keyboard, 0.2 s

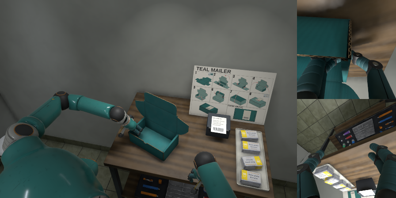R 186 903 480, 14 98 16, -77 1 63, 103, tips 0 -61 146, 12 59 147, -12 59 147. L -118 958 846, 30 89 34, -78 3 62, 4, tips 0 10 145, 12 -10 146, -12 -11 146. Base. Camera 1791, -4 65 76, 100 6 0

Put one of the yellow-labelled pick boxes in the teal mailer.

L> x4 thumb 0 1 1 B 1 -23 1.6
